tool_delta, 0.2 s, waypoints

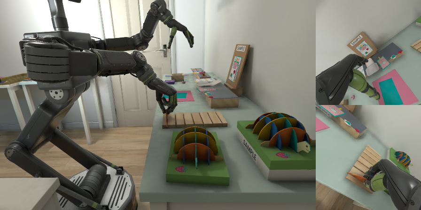R 19 258 682, -1 100 0, 100 1 -6, 0, tips 15 37 125, 24 52 126, 6 52 126, -10 40 66, -21 39 59. L 117 26 1013, 0 100 0, -100 0 7, 96, tips 15 12 123, 21 -106 124, 4 -106 125, -13 -107 122, -28 -104 102. Camera 312, -2 33 95, 100 7 0

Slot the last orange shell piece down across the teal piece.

R500500500t501509497i499497499m500497498r500500498l500501499
